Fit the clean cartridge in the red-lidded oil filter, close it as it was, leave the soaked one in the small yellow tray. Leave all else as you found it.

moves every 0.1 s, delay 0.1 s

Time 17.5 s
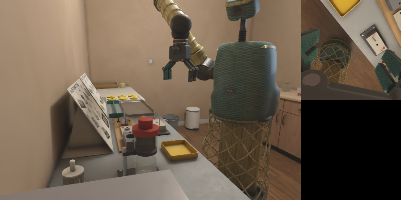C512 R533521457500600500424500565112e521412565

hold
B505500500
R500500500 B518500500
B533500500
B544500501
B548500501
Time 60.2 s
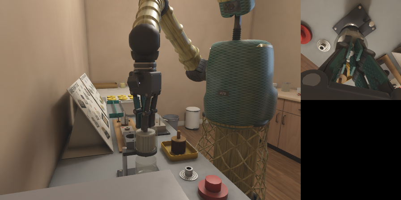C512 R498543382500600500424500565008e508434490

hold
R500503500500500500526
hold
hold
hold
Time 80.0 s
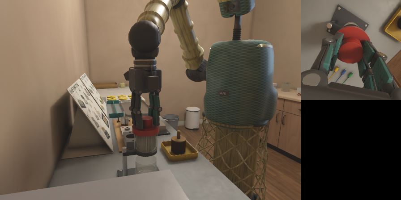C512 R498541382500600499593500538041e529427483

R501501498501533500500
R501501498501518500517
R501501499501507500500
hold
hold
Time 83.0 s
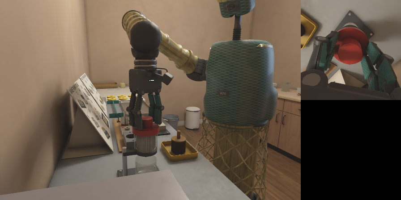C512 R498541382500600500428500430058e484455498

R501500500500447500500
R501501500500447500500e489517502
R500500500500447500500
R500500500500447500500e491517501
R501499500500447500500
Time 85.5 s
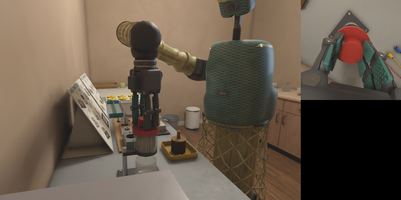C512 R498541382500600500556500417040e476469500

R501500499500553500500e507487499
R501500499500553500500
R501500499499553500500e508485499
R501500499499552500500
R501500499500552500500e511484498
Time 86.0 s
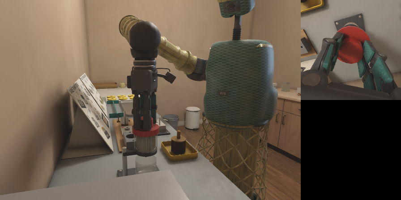C512 R498541382500600500461500408040e480461499

R501500499500553501500
R501500498500553501500e513483497
R501500498500553501500
R501500498500552501500e515483496
R501500498500552501500
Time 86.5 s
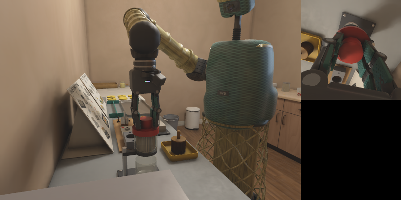C512 R498542382500600500402501482040e487452498

R501500498500553501500
R501500498500553501500e520482494
R501500498500553501500
R500500498500552501500
R500500498501552501500e523483491
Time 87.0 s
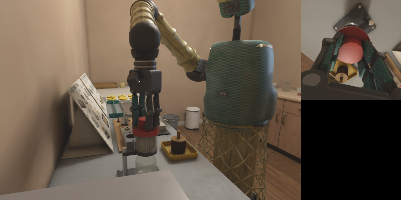C512 R498542382500600500432501573040e496442495

R500500498501553501500
R500500498501553501500
R500500499501553500500e528486489
R500500499501552500500
R500500499501552501500e530488488
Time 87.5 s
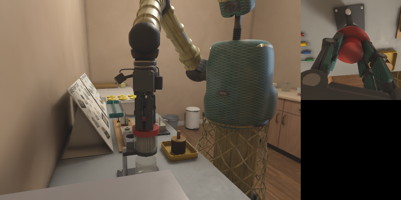C512 R498542382500600499524500597040e510433490

R501500499501553501500
R501500499501553500500
R501500499501553500500e533493485
R501500500501552500500
R501500500502550500500e531497485
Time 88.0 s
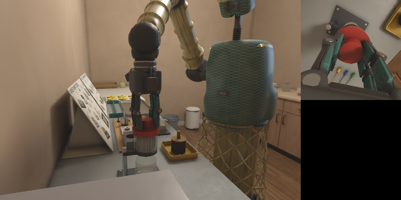C512 R498542382500600499595500533040e526427484

R501500500502537500500
R501500500501520500500
R501500499500510500500
R501500499500506500500
hold
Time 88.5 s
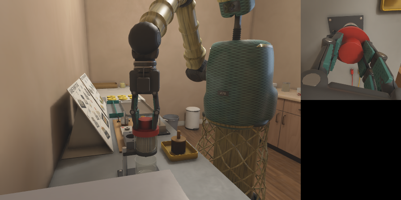C512 R498542382500600500600500491041e536426480

hold
R501500500500503500524
hold
hold
hold
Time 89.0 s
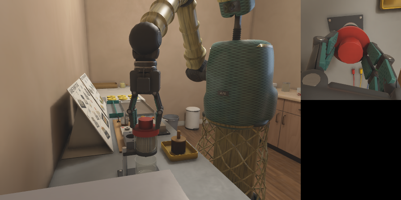C512 R498542381500600500599500488066e537426479

R500497500
R500491500
R500481500
R500472500
R502469502500497500535e501489512
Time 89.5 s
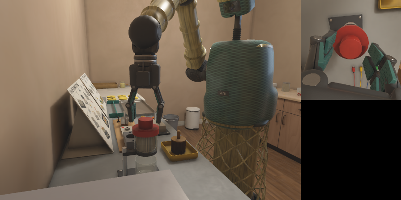C512 R498536381500600500599500487065e538425480

R507470508500492500500e499485517
R511472514500485500500
R515471519500477500500
R517475519500475499500
R512482514501480499500
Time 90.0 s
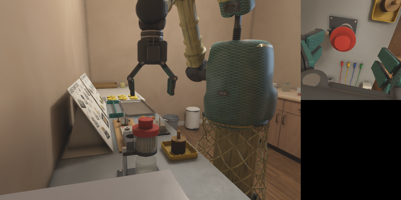C512 R504520388499600499599501514100e538415491

R507491507501487500500
R503498502
hold
R500499500500500499500
hold
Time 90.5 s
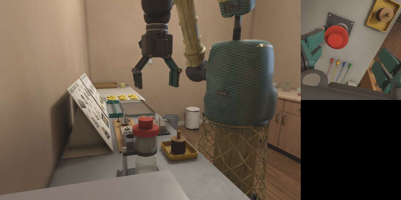C512 R506517391500600500595500530100e538412497

hold
hold
hold
hold
hold
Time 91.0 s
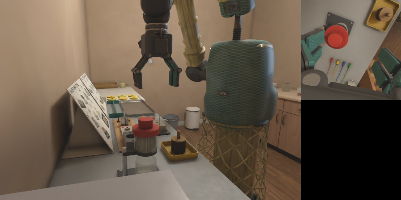C512 R506517391500600500595500530100e537412497

hold
hold
hold
hold
hold
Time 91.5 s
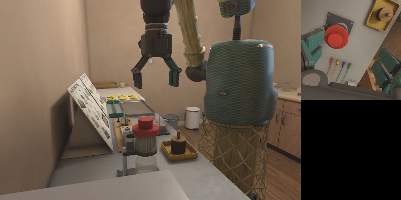C512 R506517391500600500595500530100e537412497

done
